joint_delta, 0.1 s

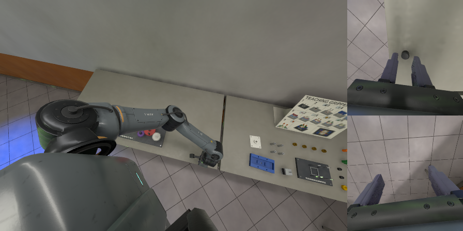R joints -37 90 -57 119 5 -28 88, 20 -440 95, 0 0 -100, 0 100 0, 94. L joints 48 -4 -96 59 -63 -33 87, 357 -66 41, 0 0 -100, 85 52 0, 31. Torso joints 622. Base. Head 54 69. Camera 193 45 930, 21 29 -93, 81 -59 0

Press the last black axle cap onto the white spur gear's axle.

L489489490463528509472500 E499500
